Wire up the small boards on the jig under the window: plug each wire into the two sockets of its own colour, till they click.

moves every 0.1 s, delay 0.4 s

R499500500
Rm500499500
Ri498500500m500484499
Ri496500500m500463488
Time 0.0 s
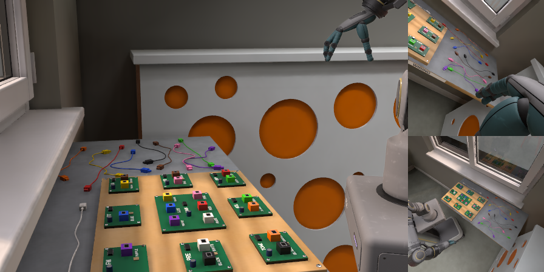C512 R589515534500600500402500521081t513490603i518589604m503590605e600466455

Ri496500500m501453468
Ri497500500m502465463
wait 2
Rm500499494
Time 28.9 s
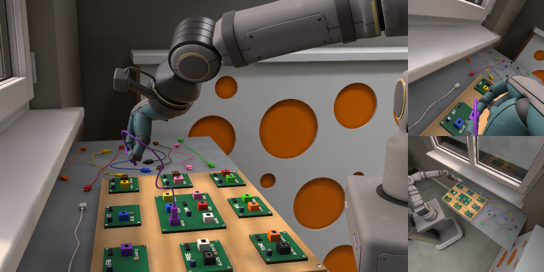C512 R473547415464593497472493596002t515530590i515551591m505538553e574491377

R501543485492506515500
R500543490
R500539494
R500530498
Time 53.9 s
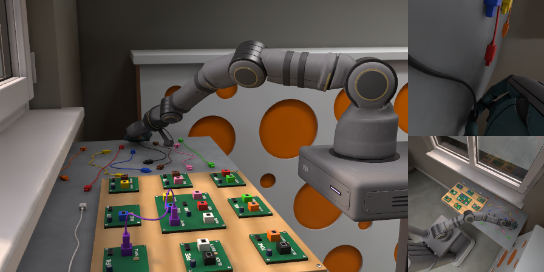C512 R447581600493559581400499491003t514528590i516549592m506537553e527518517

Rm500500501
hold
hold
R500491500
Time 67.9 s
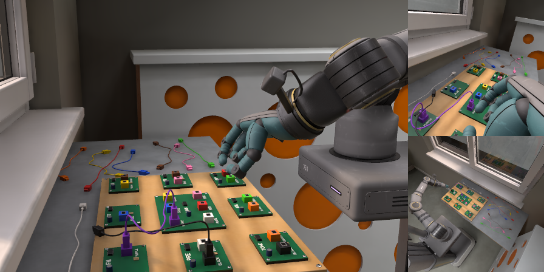C512 R508545398441580490474493596012t514522590i514556591m506537562e595502438

hold
hold
hold
hold
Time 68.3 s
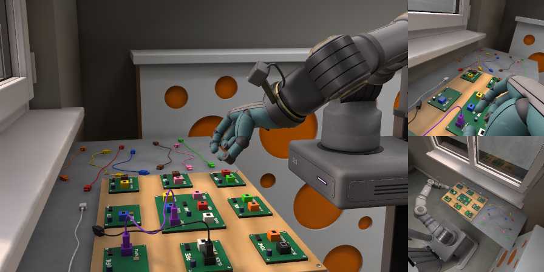C512 R505545412441580489473494596012t514522590i514556591m506537562e592502451

hold
R491500502
R482499503501499499500
R474499504506494498500
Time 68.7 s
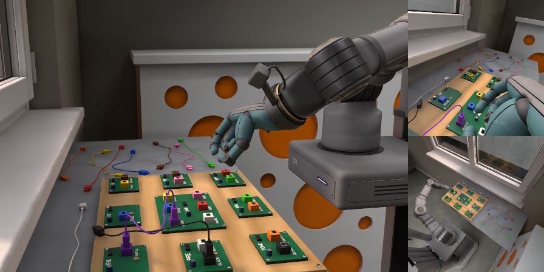C512 R505545411441580489473493596012t514522590i514556591m506537562e592502451

R471499504512489496500
R473499504516485495500
R475499504519483494500
R478499503519483494500
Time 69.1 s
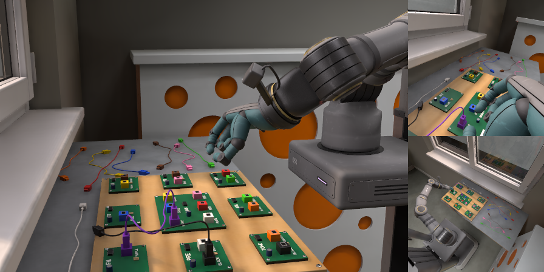C512 R503545412441580489473493596012t514522590i514556591m505537562e591502451

R479499503519483494500
R479499502519482494500
R479499502519482494500
R479499502520482494500
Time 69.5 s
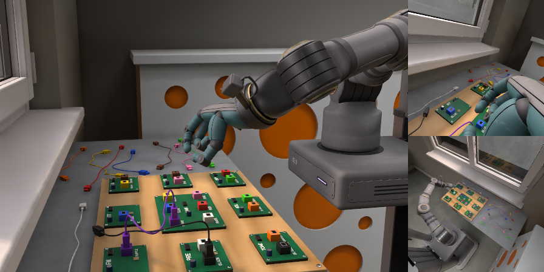C512 R495545413447584495459480589012t514522590i514556591m506537562e586503450

R480499502520482494500
R480499503520482494500
R480500502519482494500
R480499503519482494500
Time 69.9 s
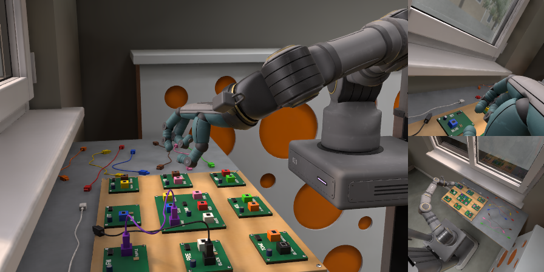C512 R489545413452588503442466574012t514522590i514556591m505537562e583504450

R479499502519482494500
R480500502519482494500
R480500502519482494500
R480500502519482494500
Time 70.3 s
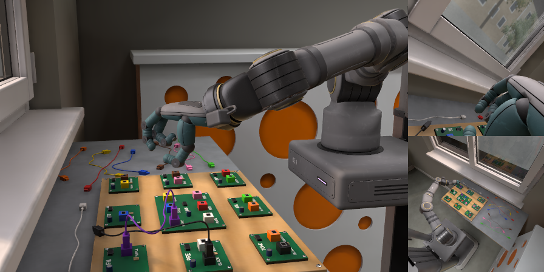C512 R483545414457589513428457554012t514522590i514556591m506537562e580504451

R480500502519482494500
R480500502520482494500
R480500502519482494500
R480500503520483494500
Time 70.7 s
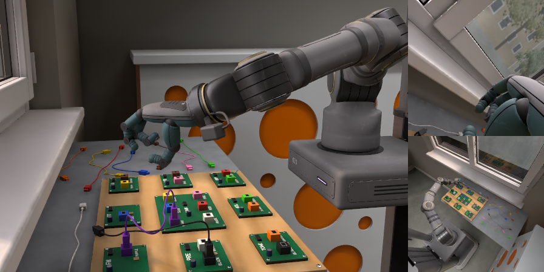C512 R477545415459588523417453530012t514522590i514556591m505537562e577503451

R481501503519483494500
R481503503519482494500
R482506502519482494500
R484510502519482494500
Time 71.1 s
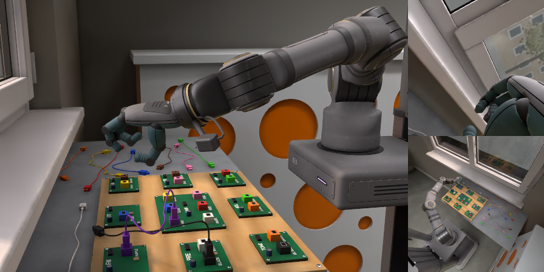C512 R471545415459585533411455505012t514522590i514556591m506537562e573503452

R487513501519482494500
R491516501519482494500
R495518501519482494500
R497519501520482494500
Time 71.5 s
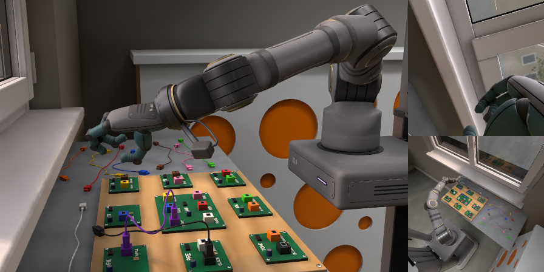C512 R466546416458580543409463480012t514522590i514556591m505537562e569502453

R499520500520482494500
R500520500520482494500
R501522500519483494500
R501526501518484494500
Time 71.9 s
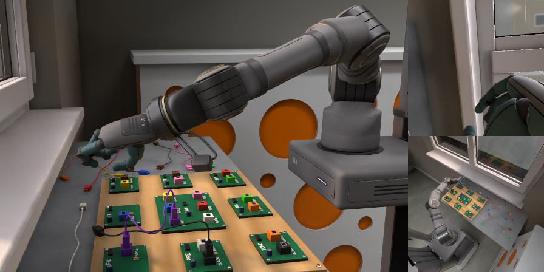C512 R463551417454573550413475457012t514522590i514556591m505537562e567502454

R501531500516485495500
R500535501511489496500
R500535501
R499530501
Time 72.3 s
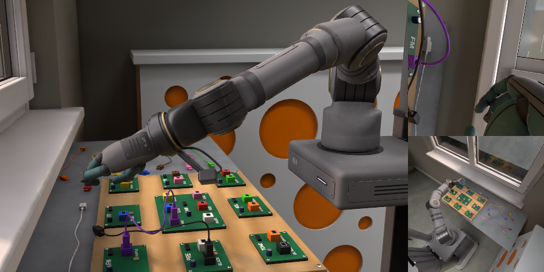C512 R463557417448565555422491438012t514522590i514556591m506537562e566502454

R500524501
R500515501500500500500
hold
hold
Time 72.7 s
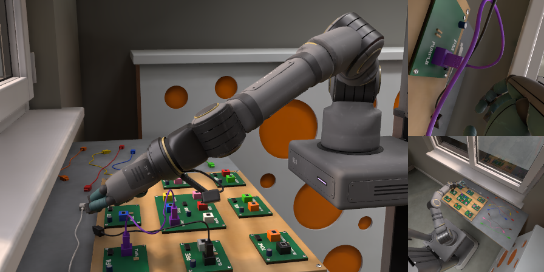C512 R463567417444560557430502429012t514522590i514556591m505537562e564505453

hold
hold
R496503505
R492507509
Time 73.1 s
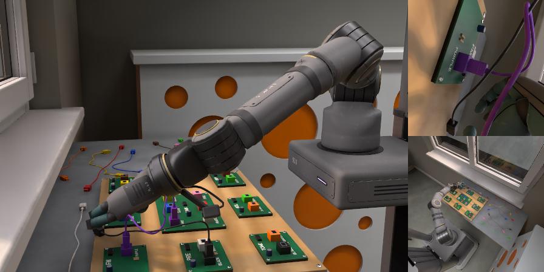C512 R463572417444560557430502429012t514522590i514556591m506537562e564509452

R489512512
R488513513
R490512511
R491510510
R493509508499500499500
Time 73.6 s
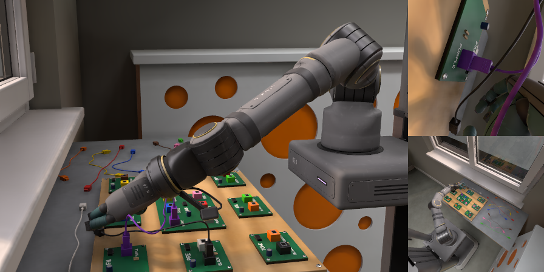C512 R462573418444560557430502429012t514522590i514556591m505537562e564509452

R495507506
R497505504
hold
hold
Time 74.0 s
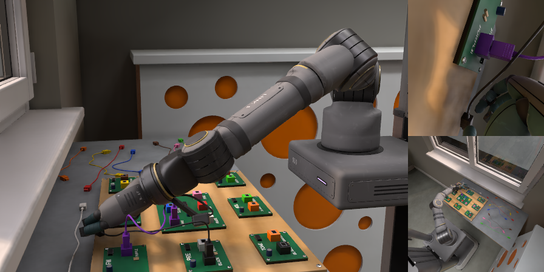C512 R459577421444560557430502429012t514522590i514556591m506537562e562512453

R499500501
hold
hold
Rt500502500i500498500
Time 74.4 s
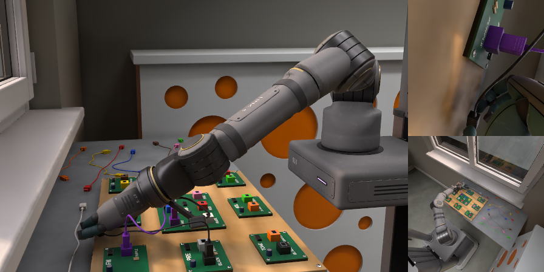C512 R458578422445561557430502429012t514522590i514556591m506537562e561513453

Rt501504500i501496500
Ri501496500
Rt500503500i500496500
Rt500502500i500496500
Rt500502500i500496500
Rt500502500i500495500
Rt500502500i500495500
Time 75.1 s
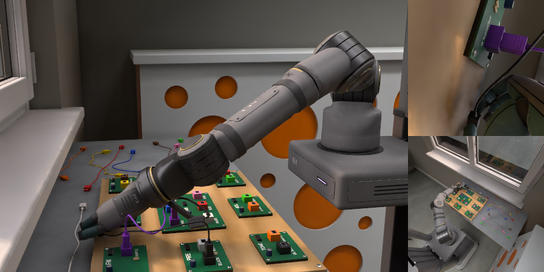C512 R457578422445561557430502429007t515525590i515553591m506537562e561513453

Rt500501500i500499500
Rt500502498i500498498m500500499
Rt501505497i501495496m500500497
Rt501508496i502492495
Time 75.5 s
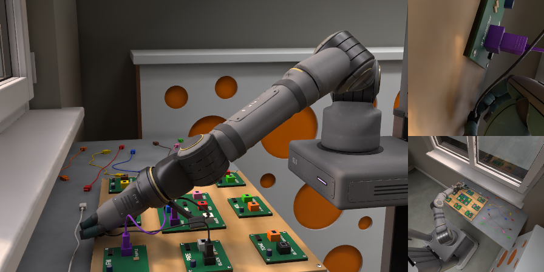C512 R457578422445561557430502429003t515528590i515549592m506537562e561513453

Rm500500497
Rt501508497i502492496m500500497
Ri501491496
Rt501508497m500500497
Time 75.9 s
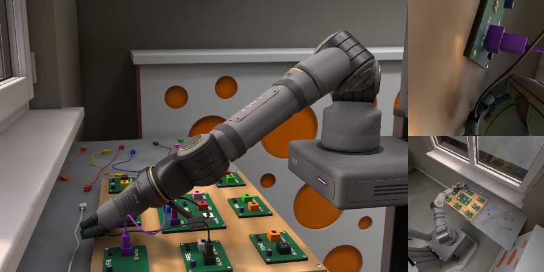C512 R457578422445561557430502429001t515529590i515547591m506537561e561513453

Rt501509496
hold
R500500501i500491495m500500498
R500497501
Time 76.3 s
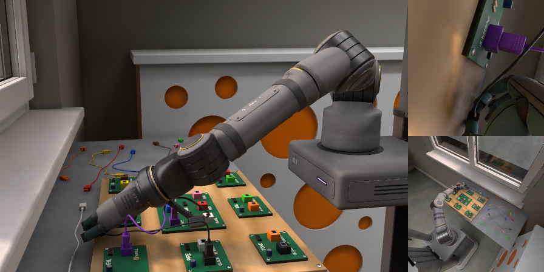C512 R457578422445561557430502429000t515529590i518547591m506537558e561513453

R500492501
R500485501m500501498
R500479501
R500478501
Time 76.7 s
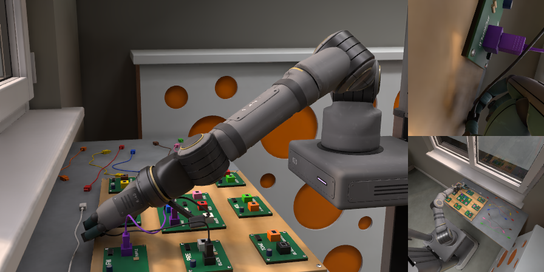C512 R458578422445561557430502429000t515529590i518547592m506537555e561513453

R500480501
hold
R499492501
hold
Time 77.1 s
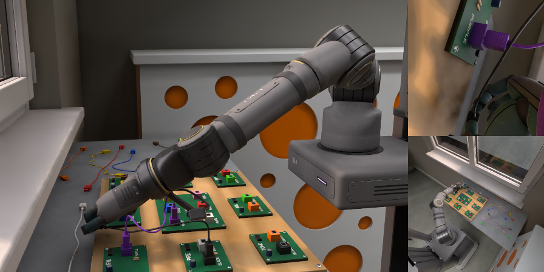C512 R458574422445561557430502429001t515529590i518547592m506538553e561510453

hold
hold
hold
hold
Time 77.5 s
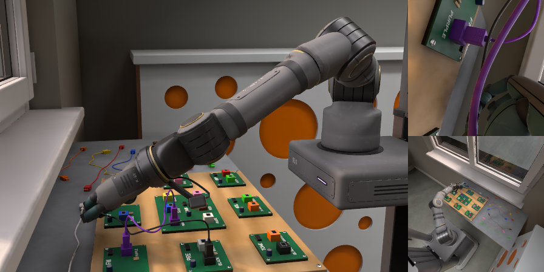C512 R458570422445561557430502429001t515529590i518547592m506538552e561507454

R500491501t503509496i500491494
R500481501
R500465501496502498500
R500454501491504496500
R499447502485506494500i497490493
R501446502481508492500
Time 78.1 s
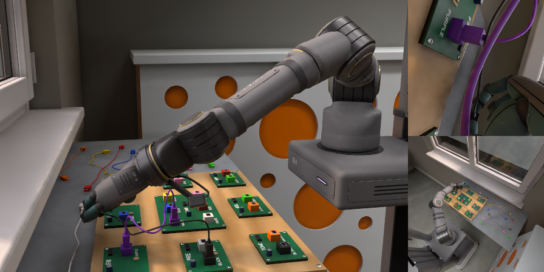C512 R457569422445561557430502429001t515529590i519546592m506538552e561507454

R510452500478509491500
R521461496477509490500i500491495
R532474494477509490500
R540485492477510490500
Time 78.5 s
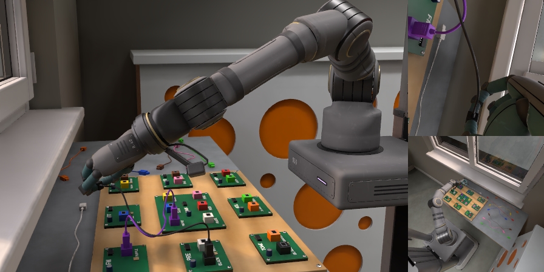C512 R458557422449568553427499432001t516529590i518546592m506538552e561499458

R545493491477510490500
R547497491477510490500
R547498491477510490500
R547498491477510490500
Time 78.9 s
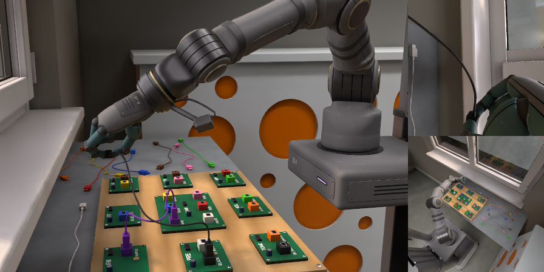C512 R464546420461583539420491440001t517528591i516546592m506538552e562488464

R547498491477510489500
R547499491477510489500
R547499492477510489500
R547500491478510490500
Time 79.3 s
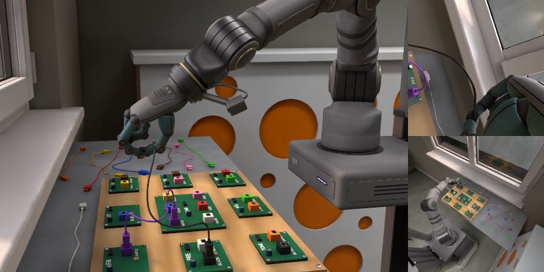C512 R478545417473594521414486451001t517528591i516546592m506538552e569480468

R547500491478510490500
R547500491478509490500
R547502492477509490500
R547504492477509490500
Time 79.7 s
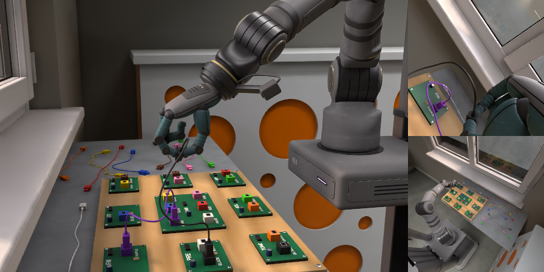C512 R493545413485599500408486464001t517528591i516546592m506538552e577474473

R547509492477510490500
R545514492477510490500
R542523493477510489500
R537531494477509490500
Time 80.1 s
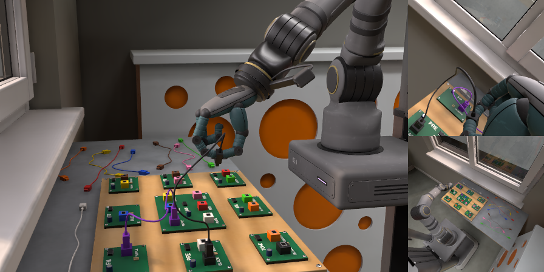C512 R507545409493597478404488477001t517528591i516546592m506538552e584470479

R530541495481508491500
R523547496485506494500
R515547498491504496500
R508542500
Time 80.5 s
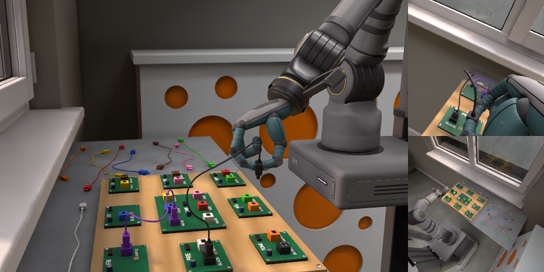C512 R521549406500590456401494489001t517528591i516546592m506538552e592469481

R503533501
R501525501t500510495i502492495
R500515501
hold
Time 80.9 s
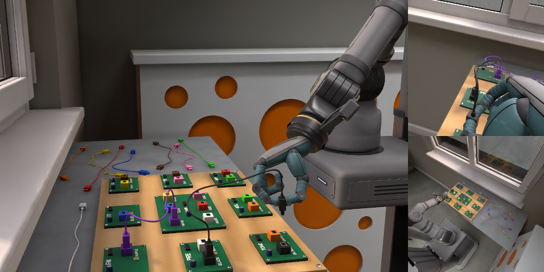C512 R529563404502582442400500496001t517528591i516546592m506538552e600475474

hold
hold
R499500501t501509496i499491494
hold
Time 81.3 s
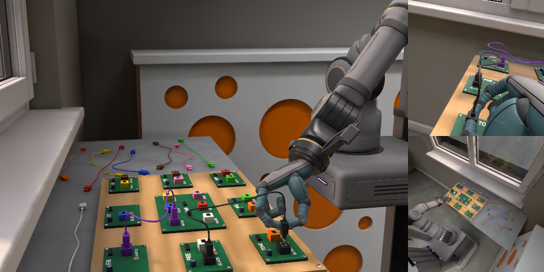C512 R530570404502581442400500496001t516529590i518546592m506538552e601480468

hold
hold
hold
hold
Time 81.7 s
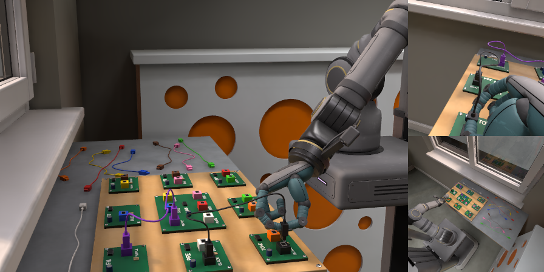C512 R529571404502581442400500496001t515529590i518546592m506538552e601480468

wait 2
R499500500499499500500
R499501500499498500500
R499502499498497500500
R500502499498496500500
R500503499
R499503500
